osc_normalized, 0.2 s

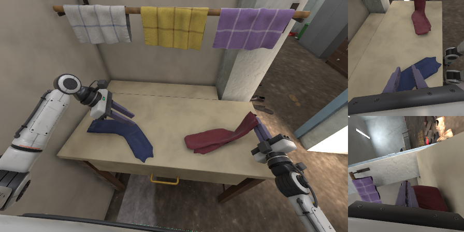R 543 -311 896, 100 8 -5, -8 38 -92, 4. L 509 240 880, 19 -53 -83, -94 -33 0, 38. Base. Head 6 49. Camera 148 8 1339, 66 7 -75, 10 -100 0

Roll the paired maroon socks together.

[-0.005, -0.019, -0.007, -0.235, -0.009, 0.000, 0.99, 0.000, 0.000, 0.000, 0.000, 0.000, 0.000, 0.40, 0.000, 0.000, 0.000, 0.000, 0.000]
